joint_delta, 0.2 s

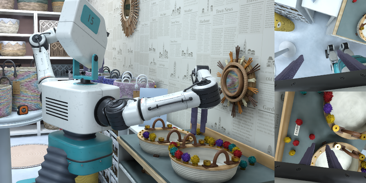R joints 116 54 -101 94 -73 99 -35, 465 -300 919, -1 1 -100, -97 26 2, 40. L joints -3 143 36 87 -33 110 -152, 327 296 1156, 0 0 -100, 0 -100 0, 128. Torso joints 216. Base. Camera -646 -1027 1274, 70 70 -14, 71 -70 2

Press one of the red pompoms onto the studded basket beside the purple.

R483486471437473470451500 L500501500497501503499500 T498 B500500500
